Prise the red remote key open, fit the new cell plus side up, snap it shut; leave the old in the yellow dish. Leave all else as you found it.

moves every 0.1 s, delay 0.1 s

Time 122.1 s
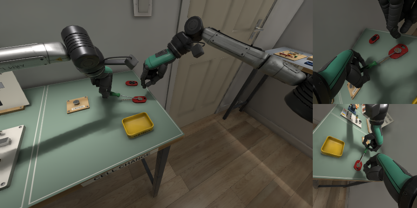C542 R502567348495600500400495492000t523567609i515578626m506544574r490540566l479539560e589533298 L462572340491600498511499401002t518467607i519443608m507456568r490459561l480462555e402527262 E486527

hold
hold
R501500499500500500500
hold
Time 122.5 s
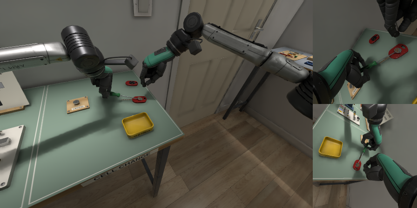C542 R502566348496600500400496495000t523567609i515578626m506544574r490540566l479539560e589532298 L462573340491600498511499401002t518467607i519443608m507456568r490459561l480462555e402527262 E486527

L500499500
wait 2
Rt498492506i500504501
Rt496470515i500514501
Rt493442517i500523499
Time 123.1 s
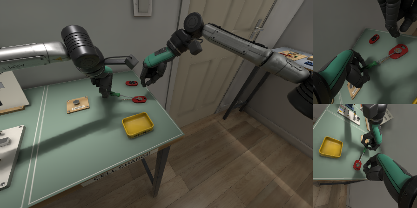C542 R502566348496600500400496495000t521559615i515583627m506544574r490540566l479539560e589532298 L462572341491600498511499401002t518467607i519443608m507456568r490459561l480462555e402527262 E486527

Rt494435509i500523497
Rt496449500
Rt498470495
hold
